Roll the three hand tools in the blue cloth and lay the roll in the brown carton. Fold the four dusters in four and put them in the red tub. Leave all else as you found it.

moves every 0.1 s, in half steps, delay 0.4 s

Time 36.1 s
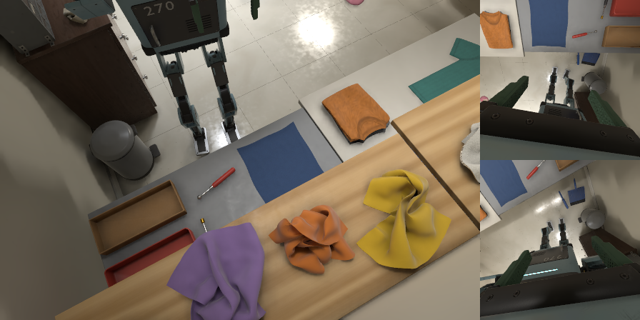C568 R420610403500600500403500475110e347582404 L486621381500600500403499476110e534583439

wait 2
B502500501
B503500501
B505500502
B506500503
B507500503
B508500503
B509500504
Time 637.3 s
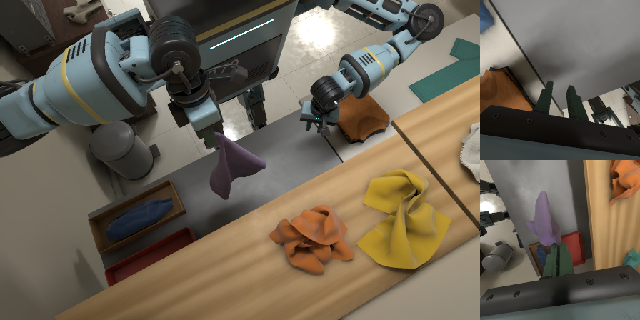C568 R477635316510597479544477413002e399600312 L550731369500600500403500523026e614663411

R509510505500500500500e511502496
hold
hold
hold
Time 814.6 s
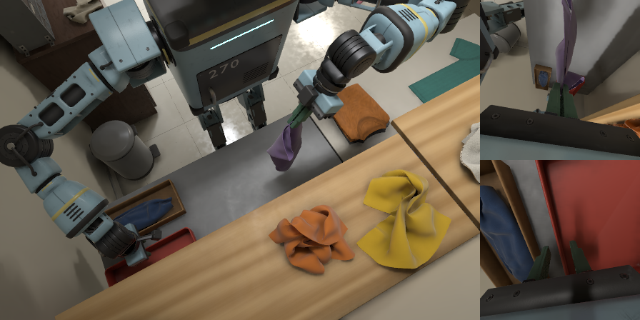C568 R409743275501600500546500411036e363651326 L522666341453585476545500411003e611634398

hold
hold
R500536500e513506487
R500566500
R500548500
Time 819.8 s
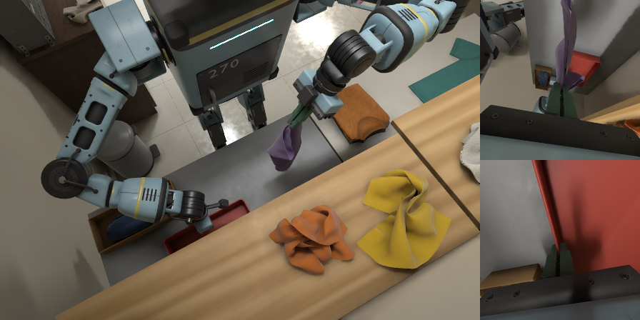C568 R454752298500600500546500411003e385664311 L522666341453585476545500411003e611633398

R560500532
R561500530498500499500
R561500530
R561500530
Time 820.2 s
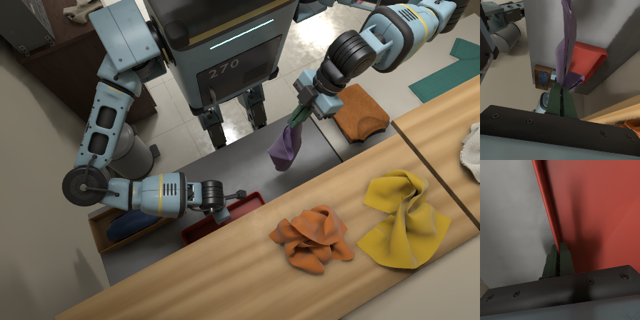C568 R468752305500600500546500411003e396667306 L522666341453585476545500411003e611634398

R555500528
R534500518
hold
hold
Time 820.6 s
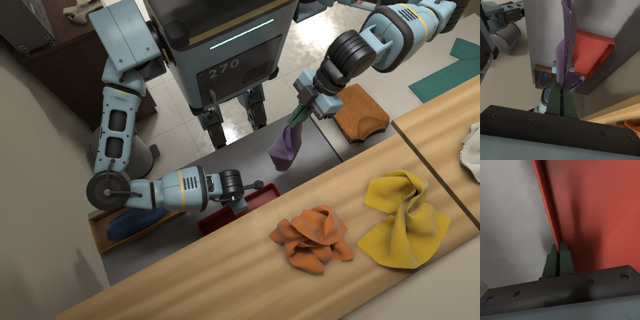C568 R483752313500600500545500411003e408672304 L522666341453585476545500411003e611633398

hold
hold
hold
hold
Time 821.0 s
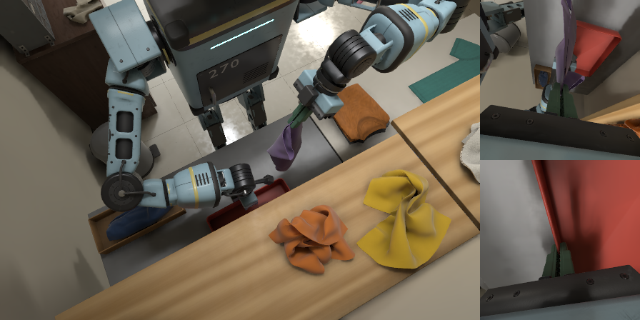C568 R489752316500600500546500411003e415675304 L522666341453585476545500411003e611634398

hold
hold
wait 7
R501500498500500500532
hold
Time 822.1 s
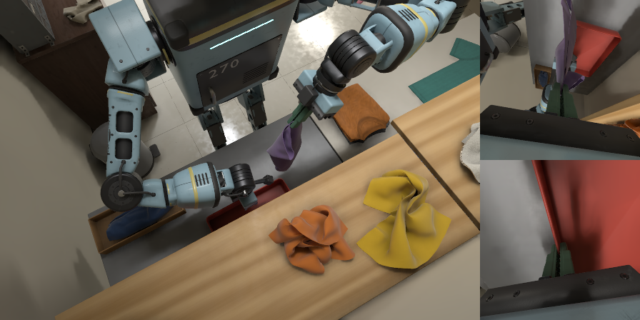C568 R488752316500600500546500411003e415675304 L522666341453585476545500411003e611634398

hold
hold
hold
hold
R497460500500500500509e492474491
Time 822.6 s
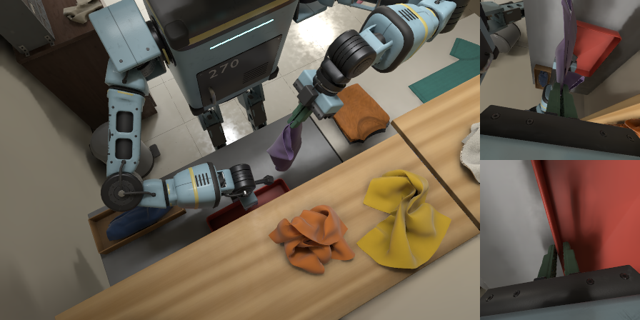C568 R489752316500600500546500411020e415675304 L522666341453585476545500411003e611634398

R496422499501500498500 L500500500500502500500
R495418496502500494500 L500500500500506500500
R491434498505500491500 L499502502500512500500
R488442495507500485500 L497500500500518500500
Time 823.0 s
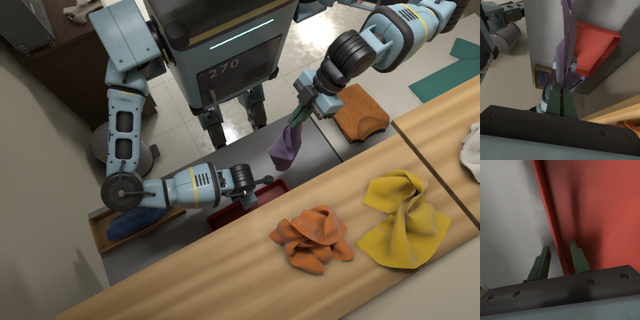C568 R488751316500600500546500411037e415675304 L522666341453585476545500411003e611634398

R485450493510500482500 L496498499500524500500
R482456493511500481500 L496500499501526498500
R480460493511500478500 L494500498501526498500
R478462492511500478500 L495500496500526500500
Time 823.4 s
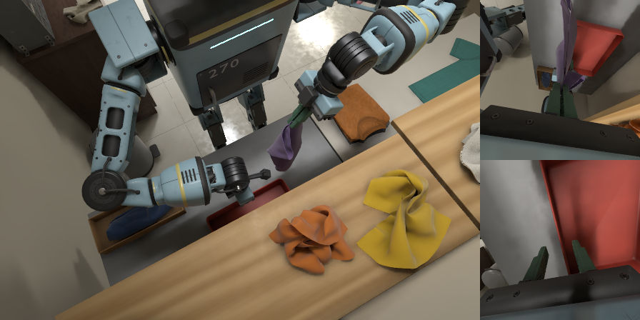C568 R487734315506600502546499411044e410666302 L522667341451585479539500408003e611634397

R478464492511500481500 L494500495498526499500
R481466495512498479500 L494500495498524499500
R483466496511500478500 L494500495500524500500
R485464496511500478500 L494500495501526498500
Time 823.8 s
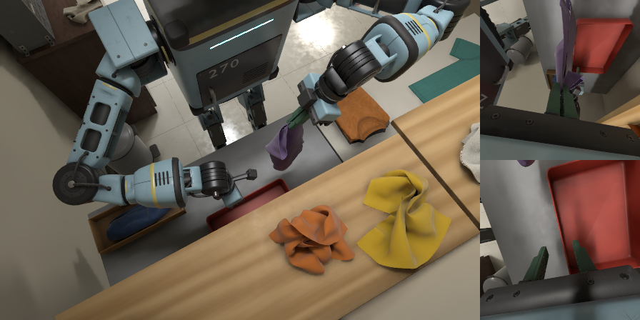C568 R483726314519598509545499411044e396662305 L521666341449585488523500403003e609636394

R490460499512500479500 L493500496501526498500
R496458502512498479500 L494500498500526500500
R500456506512496479500 L495500496500526500500
R505454507512496479500 L495500496498526499500
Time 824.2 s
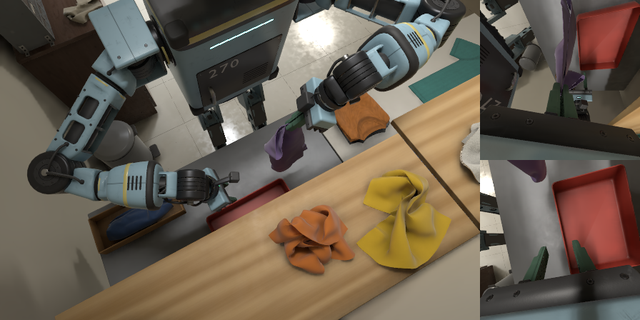C568 R479717312537591518545499411044e383658310 L520666339448585499502500400003e606638390

R504454508512496479500 L495500496500526497500
R502454507514496478500 L495500496501524498500
R502454507514496478500 L495500496500524500500e483496480
R504452508512498479500 L495500496498526499500
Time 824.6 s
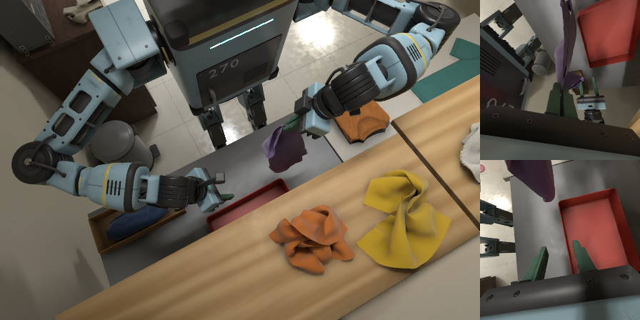C568 R478707313550582527547500412044e376655315 L519666339449586509481500402003e602639385

R505450509512496479500 L497500497498526499500
R504450511512496476500e488488511 L495500496500526500500
R505452512512496476500 L495502496500526500500
R507450511514496478500 L495500496500526497500
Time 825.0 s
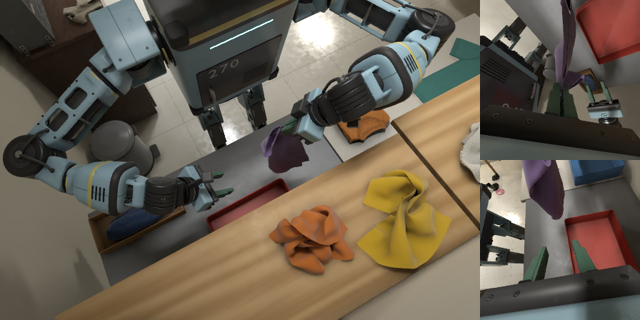C568 R479697315562570536549500413044e371653318 L518666338453586519463500407003e598639380

R507452511514496480500 L495500496500524497500
R503470505507498488500 L497500497500514500500
hold
hold
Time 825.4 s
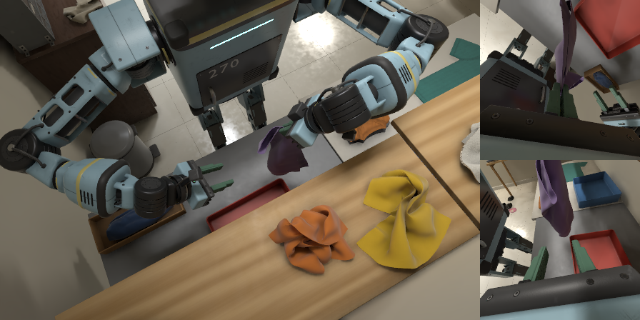C568 R480685317572555543552499415044e368651321 L517666337458586527445499417003e594639376

hold
R500500500
hold
hold
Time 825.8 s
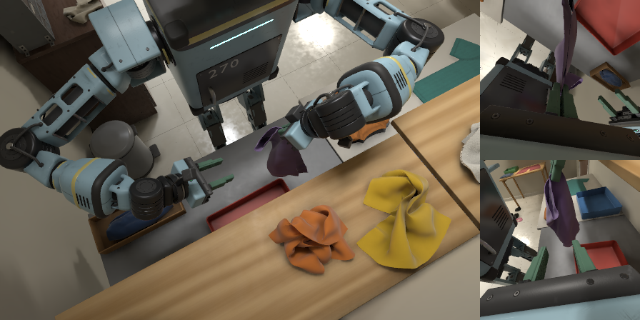C568 R480680318575547547553500415044e367651321 L516667337461587531438500422003e590639373

hold
hold
hold
hold
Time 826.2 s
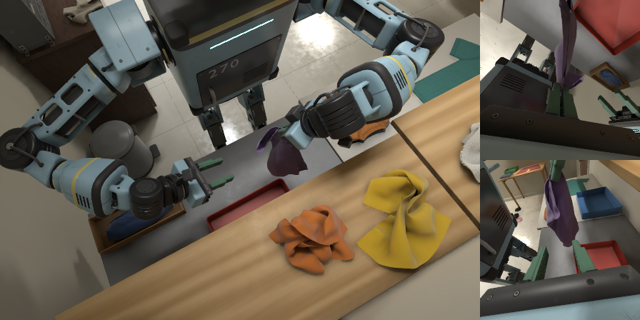C568 R480680318575547547553500415044e367651321 L516667337461587531438500422003e591639373

hold
hold
hold
hold
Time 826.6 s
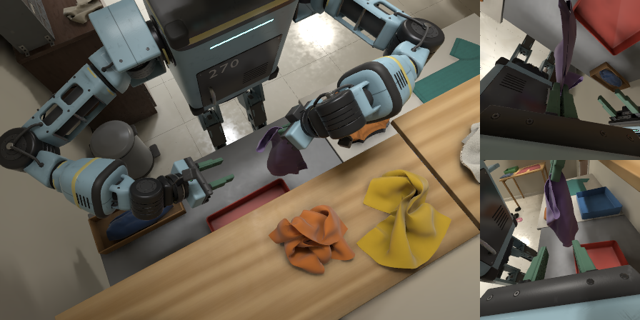C568 R480680318575547547553500415044e367651321 L516667337461587531438500422003e591639373

hold
hold
hold
hold
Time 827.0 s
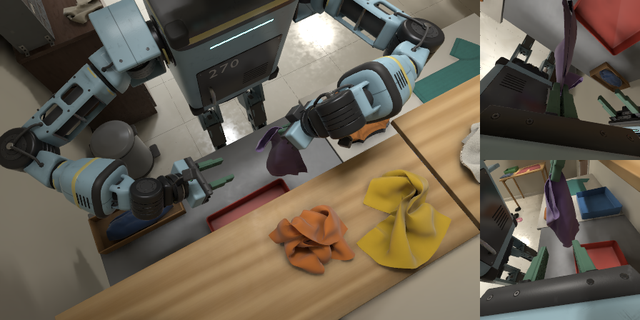C568 R480680318575547547553500415044e367651321 L516667337461587531438500422003e591639373

hold
hold
hold
hold
hold
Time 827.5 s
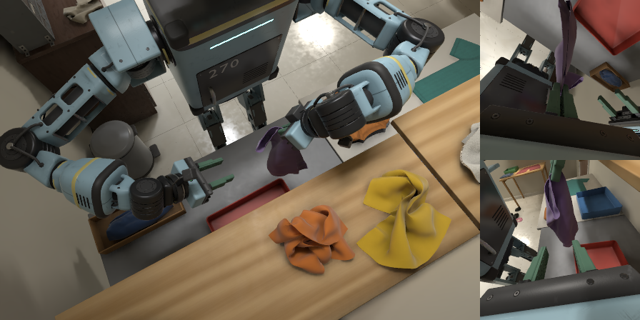C568 R480680318575547547553500415044e367651321 L516667337461587531438500422003e591639373

hold
hold
hold
R521498512505494491510
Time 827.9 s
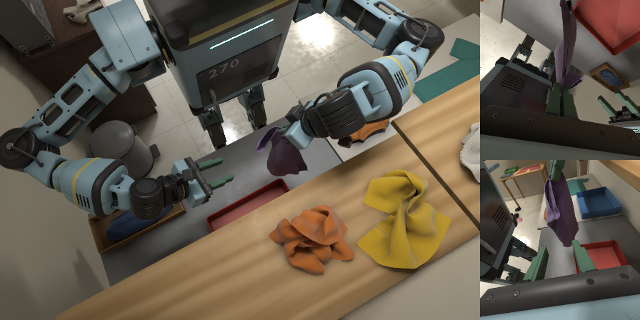C568 R480680318575547547553500415044e367651321 L516667337461587531438500422003e591639373

R543498523511488483500
R552500528514484480500
R549500528514486480500
R547500529513488485500e541530477
R545502527508492491500
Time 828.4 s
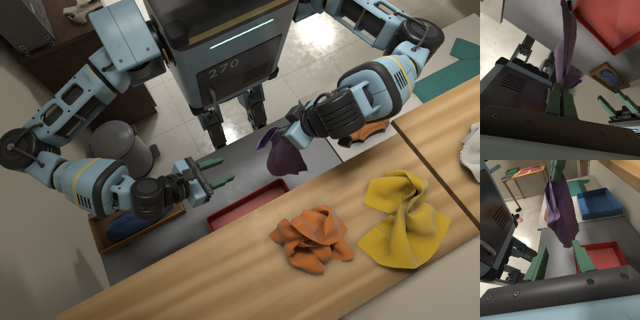C568 R482680319575544549555500416044e368652320 L516666337461587531438500422003e591639373

R542508530502496494500
R540514533
R539514535
R534514534
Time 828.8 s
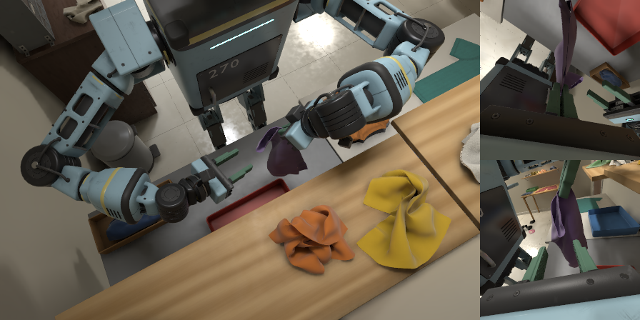C568 R492680325575530560562500422047e378660314 L516667337461587531438500422003e591639373

R522510521
hold
hold
hold
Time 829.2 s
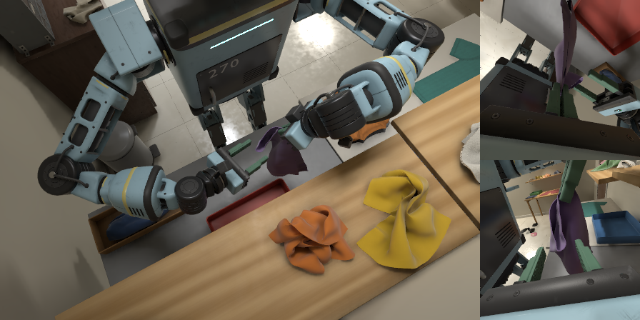C568 R502682333574526562565499424054e385665311 L516667337461587531438500422003e591639373

hold
hold
hold
hold
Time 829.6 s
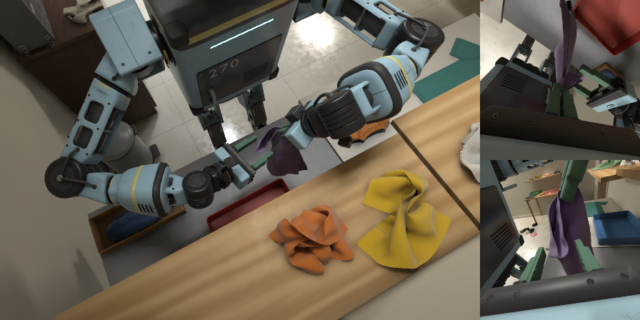C568 R505684335574526562565499424054e387666310 L516666337461587531438500422003e591639373

hold
hold
hold
hold
R500500500500500500495
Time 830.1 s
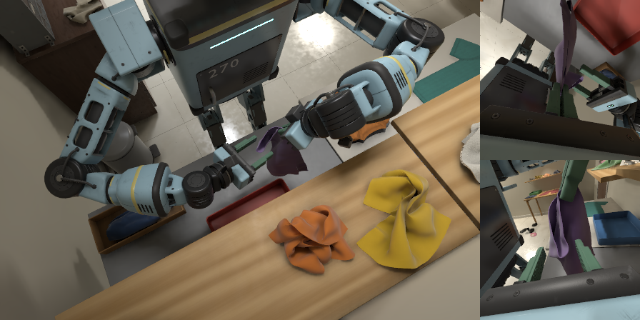C568 R505684335574526562565499424054e387666310 L516667337461587531438500422003e591639373

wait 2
R499500502500500500495
hold
R500500500500500500495
hold
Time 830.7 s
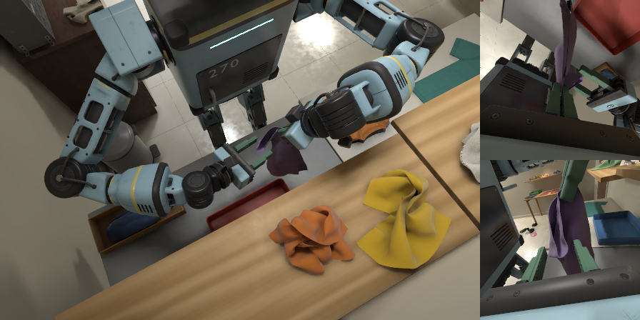C568 R505684335574526562565499424049e387666310 L516667337461587531438500422003e591639373

R500500500500500500495
R500500500
R500500500500500500495
hold
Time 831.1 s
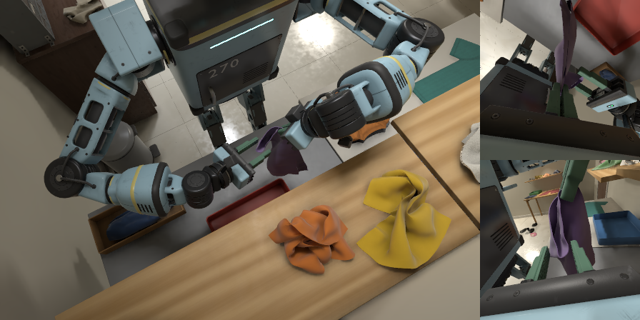C568 R505684335574526562565499424039e387666310 L516667337461587531438500422003e591639373

R500500500500500500495
hold
R500500500500500500495
hold
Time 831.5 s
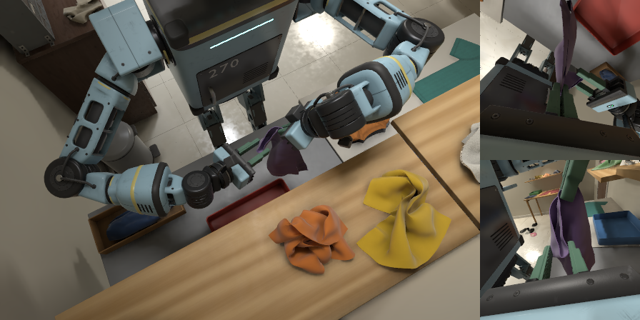C568 R505684335574526562565499424029e387666310 L516667337461587531438500422003e591639373

R500500500500500500495
hold
R500500500500500500495
hold
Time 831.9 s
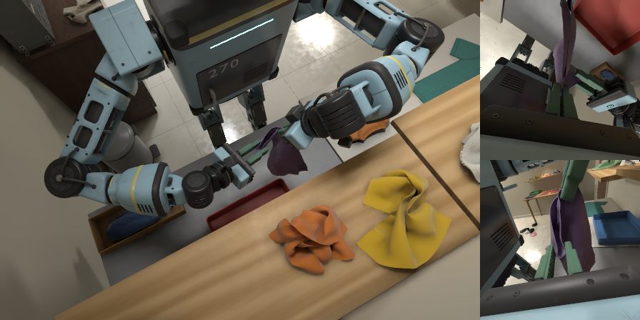C568 R505684335574526562565499424019e387666310 L516667337461587531438500422003e591639373

R500500500500500500497
hold
R500500500500500500497
hold
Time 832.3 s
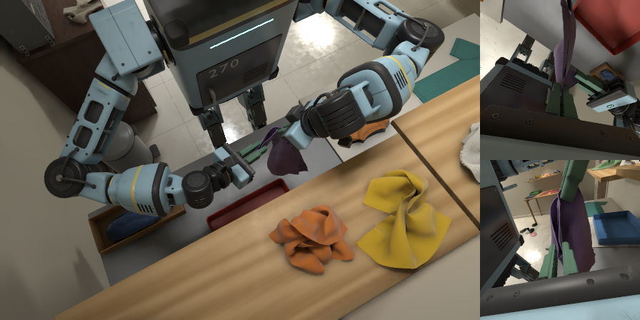C568 R505684335574526562565499424010e387666310 L516667337461587531438500422003e591639373

hold
hold
hold
R500500500500500500505
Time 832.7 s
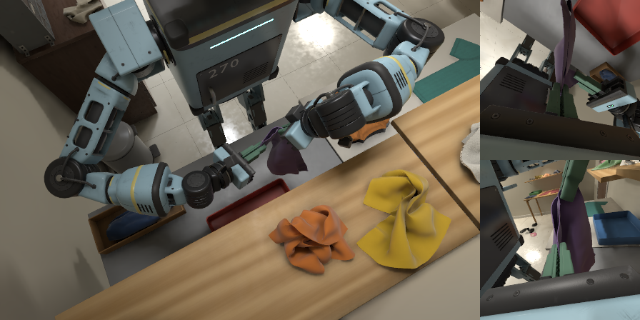C568 R505684335574526562565499424002e387666310 L516667337461587531438500422003e591639373

hold
hold
hold
hold
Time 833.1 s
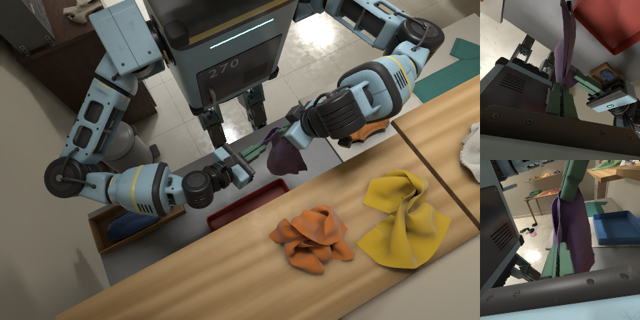C568 R505684335574526562565499424002e387666310 L516667337461587531438500422003e591639373

hold
hold
hold
hold
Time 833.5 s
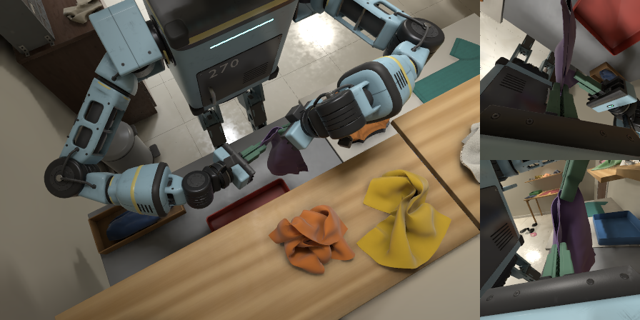C568 R505684335574526562565499424003e387666310 L516667337461587531438500422003e591639373

hold
R489496491495502506500 L494502495497490500500
R476492482487506513500e477458499 L486504491497478500500
R468490479484506516500 L485506490496474502500
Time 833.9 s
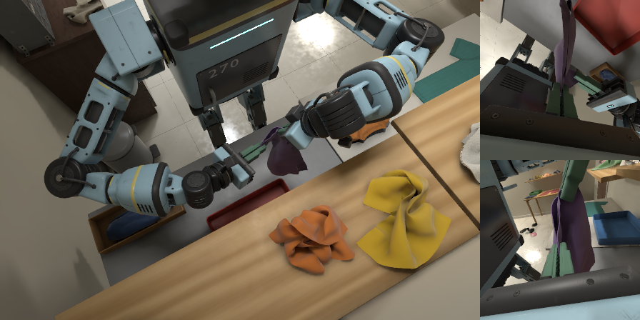C568 R505684335574526562565499424003e387666310 L516667337461587531438500422003e591639373

R468490479484506516500 L483508489496474502500
R471490478484506516500 L482508487496476502500
R471492478484506516500 L482508487496476502500
R470494477484506516500 L482508487496474502500
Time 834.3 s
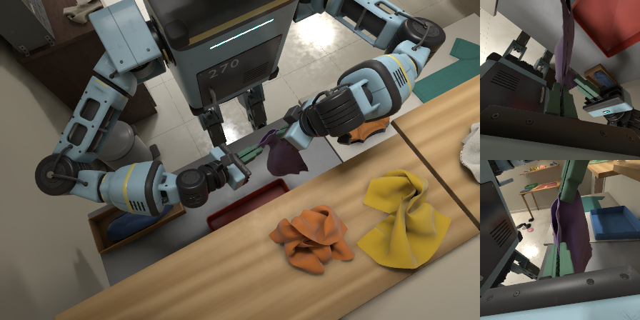C568 R502683333574532559563499422003e385662310 L515667336458587527445499417003e591639374

R470496477484506516500 L479508488496474502500
R468496476483506514500 L478510486496474502500
R468498476483506514500 L479510485496474502500
R468500476484506516500 L479510485496476502500e500494500
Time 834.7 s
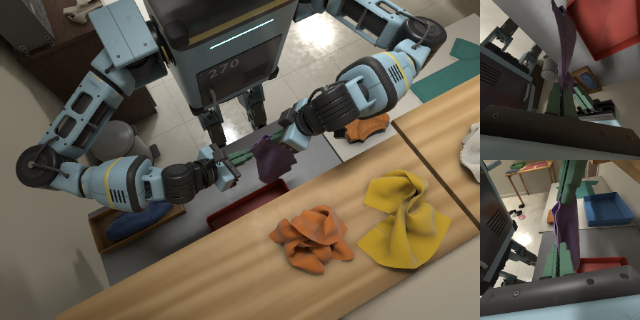C568 R495681328571549550559496419003e379654312 L510669333453587514464495407003e593639375

R469502474484508516500 L479510485496476502500e498492499
R469502474484508513500 L477512484493476502500e497492497
R468502473483508511500 L476512482490476499500e494492495
R467504475481508513500 L475512479488476498500
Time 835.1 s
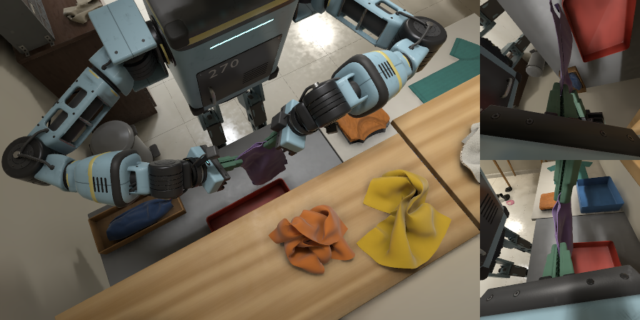C568 R488680323568561541556492418003e375649314 L506671330450587503481493402003e593640375

R468504473481508513500 L475514479491476498500
R468504470481508513500 L475516479491476498500
R466504469481510513500 L475516479490476497500
R465504470483510514500 L475516477490476497500
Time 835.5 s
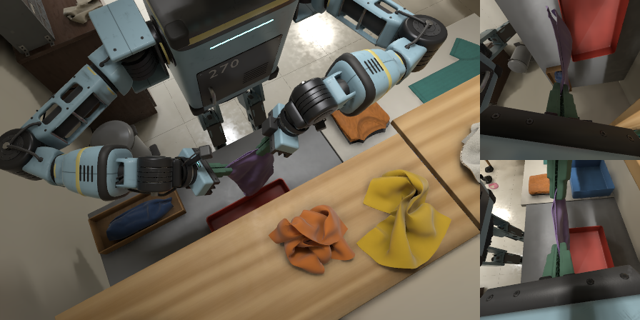C568 R481681317562574527552487416003e371645317 L500674326451586488501486401003e592638374

R463506469483508514500 L475516477490476497500
R463508466481508513500 L475518477491476498500
R463508466481510513500 L474518475493476496500
R463508466480510515500 L474520475491474495500
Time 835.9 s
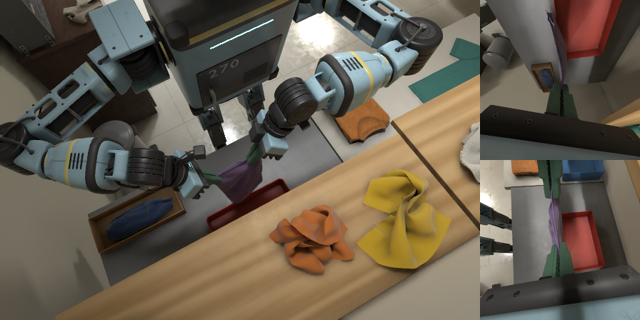C568 R474682311556582512548480415003e368643320 L494677321455585473519479404003e588637371

R465506468481508513500 L475520477491476495500
R475504479489506509500 L489514485495484496500
hold
R495500496 L507502501500498497500
